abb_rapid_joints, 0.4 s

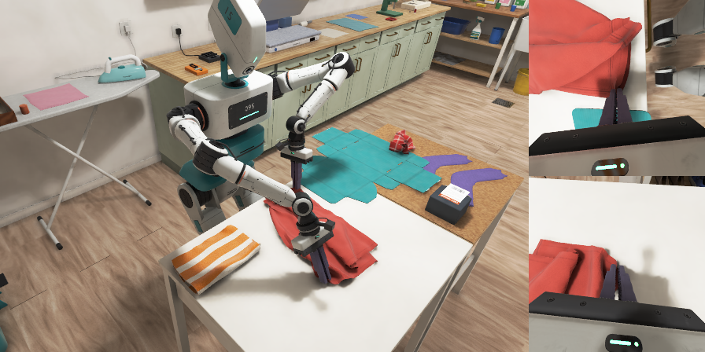R joints 99 23 -125 65 -90 45 56, 699 -203 167, 47 0 -88, -11 -99 -6, 7. L joints 120 23 -128 132 83 -51 16, 345 82 184, 18 -8 -98, -98 -1 -18, 3. Torso joints 322. Base. Camera 1058 -896 1099, -55 60 -59, 72 69 3
T_ROB_R: MoveAbsJ [99.1,22.7,-125.3,65.2,-90.3,44.5,55.6], vmax, fine, tool0;
T_ROB_R: g_MoveTo 6.8;
T_ROB_L: MoveAbsJ [120.2,23.0,-127.8,131.7,82.7,-51.5,15.6], vmax, fine, tool0;
T_ROB_L: g_MoveTo 3.1;
Set_torso [322.1];
Set_base [0.0,0.0,0.0];

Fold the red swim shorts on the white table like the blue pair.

T_ROB_R: MoveAbsJ [99.8,24.5,-123.9,65.7,-88.4,45.2,50.7], vmax, fine, tool0;
T_ROB_R: g_MoveTo 1.7;
T_ROB_L: MoveAbsJ [120.2,23.0,-127.8,131.6,83.0,-51.5,15.4], vmax, fine, tool0;
T_ROB_L: g_MoveTo 0.0;
